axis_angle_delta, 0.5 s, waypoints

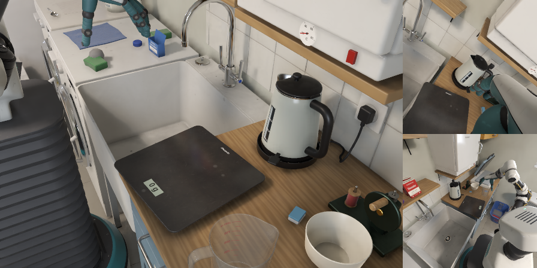R 279 -384 1303, 5 1 -100, 100 -6 5, 96, tips 15 -12 123, 21 106 124, 4 106 125, -13 107 122, -28 104 102. Camera 92 -1108 1605, 37 70 -61, 88 -47 0

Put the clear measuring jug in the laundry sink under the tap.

position: 9.3 -13.2 0.7; rotation: 0.06 -0.37 -0.93 26.7
